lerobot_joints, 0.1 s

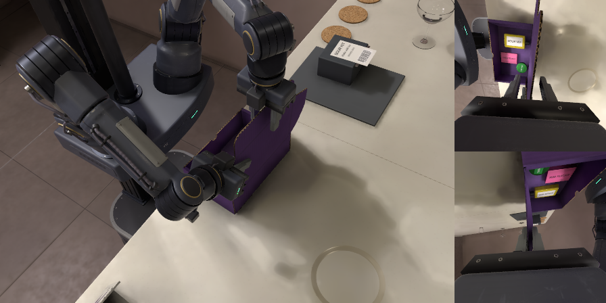R joints -4 30 -18 92 48 76 63, 491 -127 181, 1 85 -53, -100 5 6, 8. L joints -43 49 -17 50 -3 96 118, 504 -50 253, -6 0 -100, 100 -6 -6, 40. Torso joints 494. Base. Camera 833 -559 940, -40 46 -79, 82 56 -10
{"right_j1.pos": -3.7, "right_j2.pos": 29.8, "right_j3.pos": -18.4, "right_j4.pos": 91.8, "right_j5.pos": 48.0, "right_j6.pos": 75.9, "right_j7.pos": 62.6, "right_grip.pos": 8, "left_j1.pos": -43.1, "left_j2.pos": 49.4, "left_j3.pos": -16.7, "left_j4.pos": 49.5, "left_j5.pos": -2.7, "left_j6.pos": 95.6, "left_j7.pos": 117.5, "left_grip.pos": 36, "t1.pos": 493.8, "forward.pos": 0.0, "left.pos": 0.0, "turn_left.pos": 0.0}

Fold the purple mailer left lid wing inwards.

{"right_j1.pos": -3.7, "right_j2.pos": 29.6, "right_j3.pos": -18.4, "right_j4.pos": 92.0, "right_j5.pos": 48.2, "right_j6.pos": 75.6, "right_j7.pos": 62.5, "right_grip.pos": 0, "left_j1.pos": -42.7, "left_j2.pos": 48.6, "left_j3.pos": -16.8, "left_j4.pos": 50.5, "left_j5.pos": -2.9, "left_j6.pos": 95.2, "left_j7.pos": 117.0, "left_grip.pos": 36, "t1.pos": 493.8, "forward.pos": -0.1, "left.pos": -0.1, "turn_left.pos": 0.0}
